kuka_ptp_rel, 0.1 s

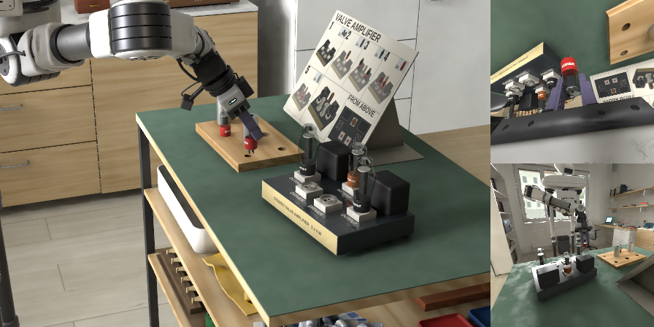R joints 65 109 -100 138 -120 64 -91, 682 6 138, 54 -3 -84, 6 100 1, 25. Torso joints 640. Base. Camera 262 -1538 773, 23 89 -41, 97 -25 0

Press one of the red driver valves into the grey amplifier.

PTP_REL {A1 4.00, A2 -1.03, A3 0.35, A4 -2.35, A5 2.41, A6 -3.84, A7 -9.38}
GRIP(0.1)
